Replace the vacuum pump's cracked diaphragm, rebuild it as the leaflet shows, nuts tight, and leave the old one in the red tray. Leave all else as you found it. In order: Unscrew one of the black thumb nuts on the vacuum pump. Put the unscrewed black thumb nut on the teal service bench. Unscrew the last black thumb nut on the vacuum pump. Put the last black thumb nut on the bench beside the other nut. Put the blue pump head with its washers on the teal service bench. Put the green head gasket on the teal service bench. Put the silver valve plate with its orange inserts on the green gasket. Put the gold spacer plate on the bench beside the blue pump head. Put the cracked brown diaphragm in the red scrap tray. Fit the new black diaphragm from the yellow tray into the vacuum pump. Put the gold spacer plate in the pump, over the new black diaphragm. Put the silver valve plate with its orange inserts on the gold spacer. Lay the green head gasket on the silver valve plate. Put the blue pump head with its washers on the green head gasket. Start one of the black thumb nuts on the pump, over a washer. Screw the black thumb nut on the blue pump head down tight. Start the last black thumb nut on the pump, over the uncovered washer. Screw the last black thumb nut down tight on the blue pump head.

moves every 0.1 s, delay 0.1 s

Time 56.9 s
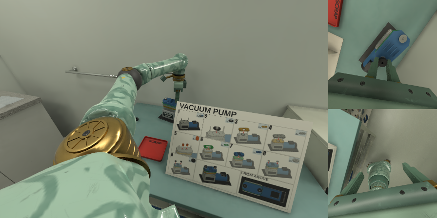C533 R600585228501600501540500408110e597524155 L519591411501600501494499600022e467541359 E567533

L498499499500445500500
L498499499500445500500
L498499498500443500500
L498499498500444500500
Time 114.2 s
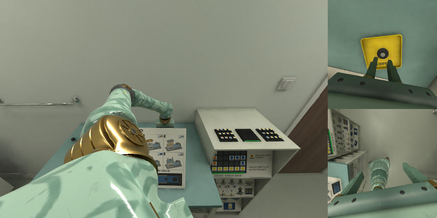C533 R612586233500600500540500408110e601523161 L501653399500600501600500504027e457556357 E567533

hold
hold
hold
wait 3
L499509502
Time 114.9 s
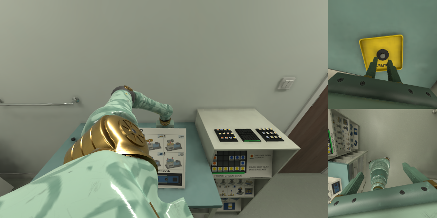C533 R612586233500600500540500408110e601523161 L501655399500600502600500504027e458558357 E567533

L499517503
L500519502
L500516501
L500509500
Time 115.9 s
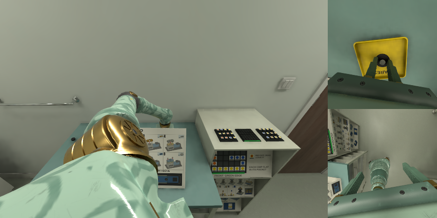C533 R612586233500600500540500408110e601523161 L501664400500600502600500504027e462564357 E567533

hold
hold
hold
hold
L499499500500500500497
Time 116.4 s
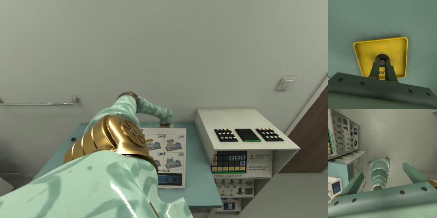C533 R612586233500600500540500408110e601523161 L501664400500600502600500504014e463564357 E567533

L499499500500500500497
hold
hold
L500488499
L500475500
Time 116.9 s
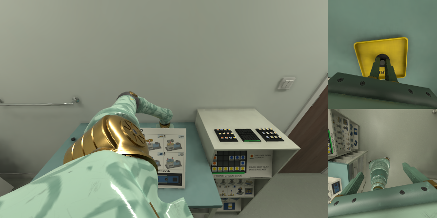C533 R612586233500600500540500408110e601523161 L501663400500600502600500504014e462564357 E567533

L501462500
L501453500
L502445501
L504443503
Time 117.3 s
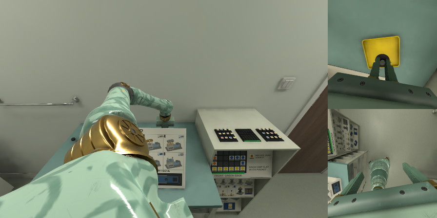C533 R612586233500600500540500408110e601523161 L501645400500600502600500504014e456554357 E567533

L507442506
L510444508
L514445511
L517445513
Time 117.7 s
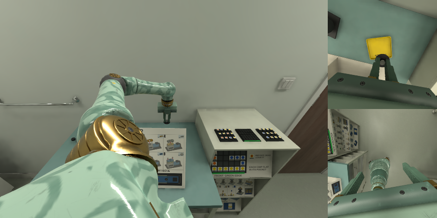C533 R612586233500600500540500408110e601523161 L504621403500600502600500504014e452546357 E567533

L519447514
L519448515
L518451515e529505507
L517457513e531500506
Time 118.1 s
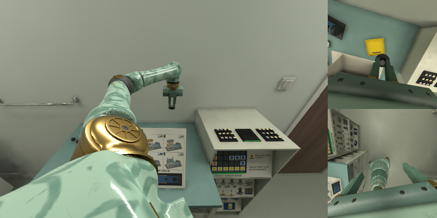C533 R612586233500600500540500408110e601523161 L513595410500600501600500504014e461548359 E567533

L513467510
L509479506
L505489503
hold
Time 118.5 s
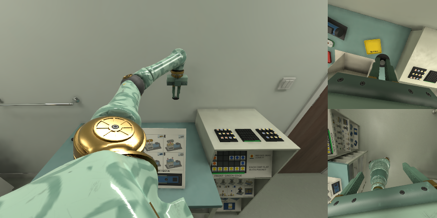C533 R612586233500600500540500408110e601523161 L517585413500600501600500504014e469548360 E567533

hold
hold
B499501501
B494503504
B488507509
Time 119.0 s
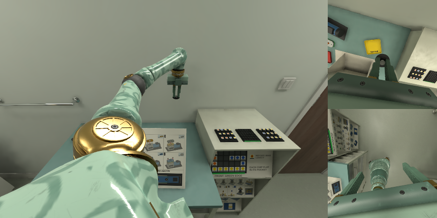C533 R612586233500600500540500408110e600523161 L517585413500600501600500504014e470547361 E567533

B481511514
B475514519
B470516523
B465518526
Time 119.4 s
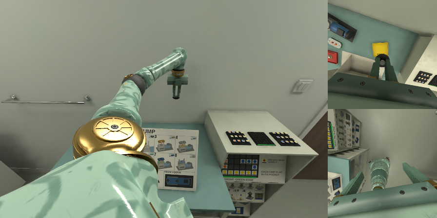C533 R612586233500600500540500408110e602523160 L517585413500600501600500504014e473547360 E567533

B462520528
B460522530
B459523531
B458523531
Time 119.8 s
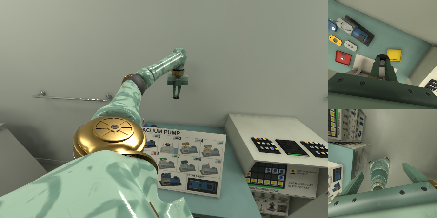C533 R612586233500600500540500408110e602523160 L517585413500600501600500504014e474547360 E567533

B459522530
B462520528
B464519526
B469517523
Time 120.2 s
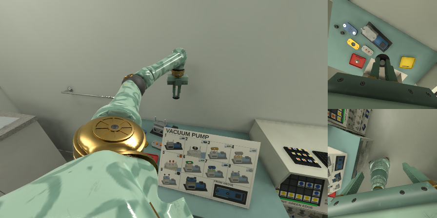C533 R612586233501600500540500408110e603523160 L517585413500600501600500504014e474547360 E567533

B474514520
B480511516
B486508511
B492505505
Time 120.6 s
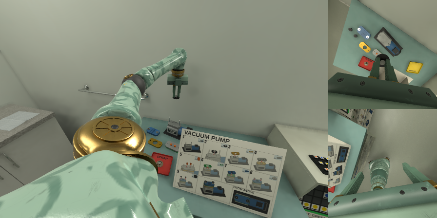C533 R612586233501600500540500408110e602523161 L517585413500600501600500504014e472547360 E567533

hold
hold
hold
hold
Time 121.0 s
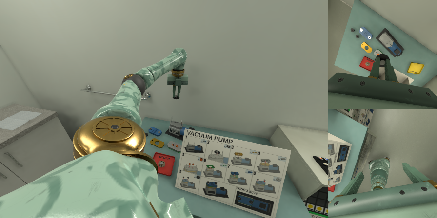C533 R612586233500600500540500408110e600523161 L517585413500600501600500504014e470547360 E567533

hold
hold
hold
hold
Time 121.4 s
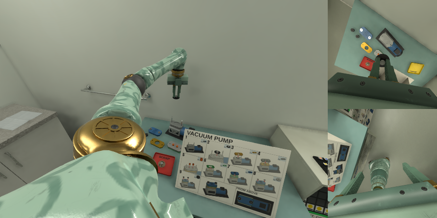C533 R612586233500600500540500408110e601523161 L517585413500600501600500504014e470547360 E567533

R500503500e500503500 L500503500e501504500
R500509500e501509500 L500509500e501511500
R500515500e502516500 L500515500e501518501
R500520500e503521500 L500520500e500523501
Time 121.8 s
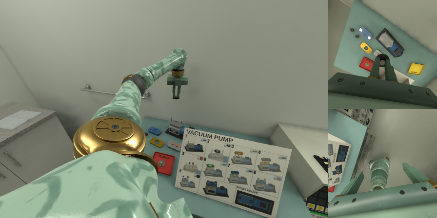C533 R612586233500600500540500408110e600522161 L517585413500600501600500504014e470547360 E567533

R500525500e504524500 L500525499e499525501
R500526500e504523500 L500525499e499522501
R499522499e504520500 L499521500e499520501
R499518499e503517500 L499517500e500518502
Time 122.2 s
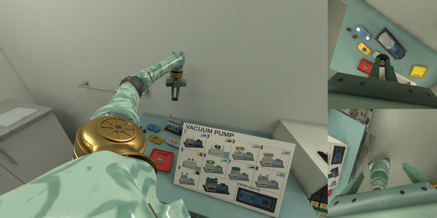C533 R610589232500600500540500408110e600524160 L515588412500600501600500504014e467549360 E567533

R500518500e503519500 L500518500e500518501
R500517500500500501500e503518500 L500517500e500517501
R500516500e503516500 L500516499e500516502
R499518499e504519500 L500518499e499517502
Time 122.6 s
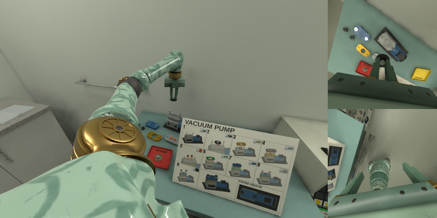C533 R608589231500600500540501408110e599524159 L513588412500600501600500504014e465549359 E567533

R500519499e504521499 L500519500e500519502
R500520500e505522499 L500520500e500520502
R500519500e505521500 L499519500e499520501
R499518499e504519500 L499517499e499518501
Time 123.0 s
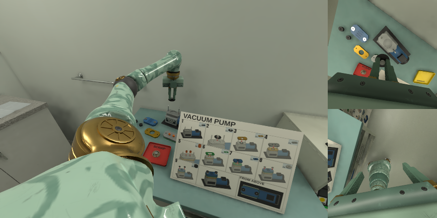C533 R605588230500600500540501408110e599524158 L510587410500600501600500504014e462548359 E567533

R499514499e504516500 L499514499e500515502
R499516500e504517500 L499516499e499514502
R500517500e505518500 L500517500e499516501
R500513500e504517499 L499513500e500515502
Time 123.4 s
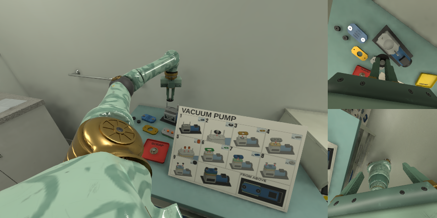C533 R603588229500600500540501408110e598524157 L508587409500600501600500504014e458547358 E567533

R499506499500500499500e503512499 L499507499e500513501
L499501499
hold
hold
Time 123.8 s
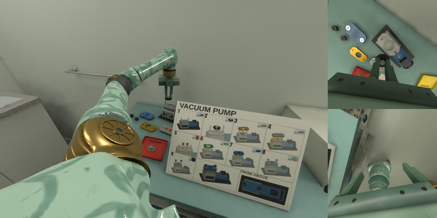C533 R600585228501600501540500408110e597524155 L505584408500600501600500504014e456547357 E567533

hold
hold
L503505507
L507510514
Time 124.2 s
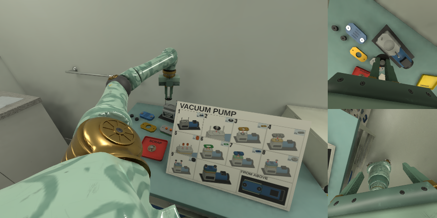C533 R601585228501600500540500408110e597524155 L506585409500600501600500504014e456547357 E567533

L510519517
L509526517
L506527511
L503523505
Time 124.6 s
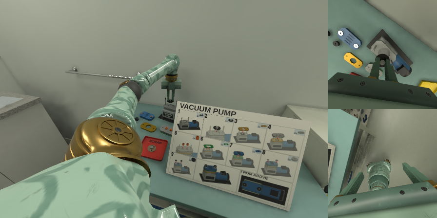C533 R601585228501600500540500408110e597524155 L509594416500600500600500504014e466553359 E567533

L500518502
L500513500
L500507500
hold
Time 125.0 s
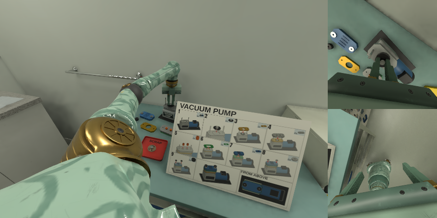C533 R601585228501600500540500408110e597524155 L510601417500600501600500504014e467556358 E567533

hold
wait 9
L500501500
L500502500
L500504500
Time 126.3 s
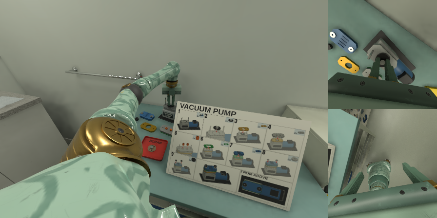C533 R601586228501600500540500408110e597524155 L510602417500600501600500504014e467556358 E567533

L500505500
L500505500
L499505500
hold
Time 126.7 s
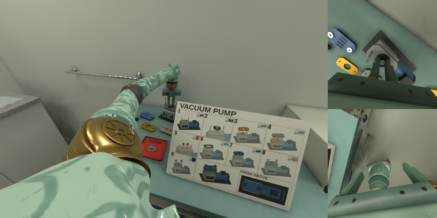C533 R601586228501600500540500408110e597524155 L510604417500600501600500504014e467557358 E567533

L499499500
hold
hold
hold
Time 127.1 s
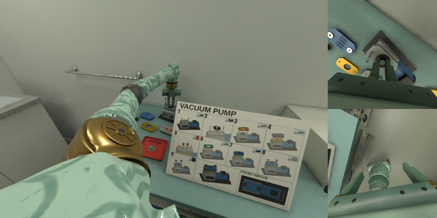C533 R601586228501600500540500408110e597524155 L510604417500600501600500504014e467557358 E567533

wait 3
L500498499
hold
L499499500500500500511
hold
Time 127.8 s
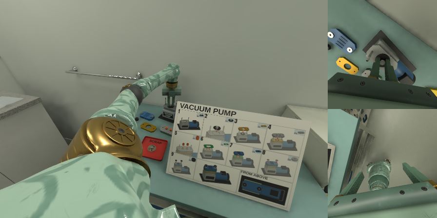C533 R601586228501600500540500408110e597524155 L510603417500600501600500504014e467557358 E567533

hold
hold
L500497499
L500487499500499500500
L498476499500497500500
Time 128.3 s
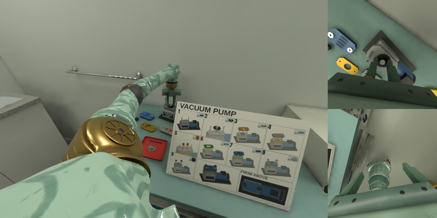C533 R601586228501600500540500408110e597524155 L510602417500600501600500504025e467556358 E567533

L492469494500491500500
L484468487500484500500
L472478478500477499500
L463493469500473499540
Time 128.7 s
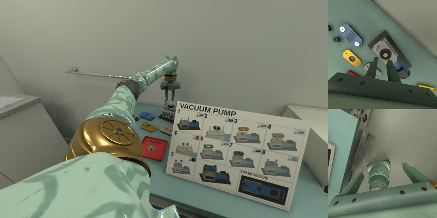C533 R601586228500600500540500408110e597524155 L506591414500600502598500518025e461551358 E567533

L460511466499469500540
L461526467499467500540e460454477
L465538470499467499513
L468545474499470499500
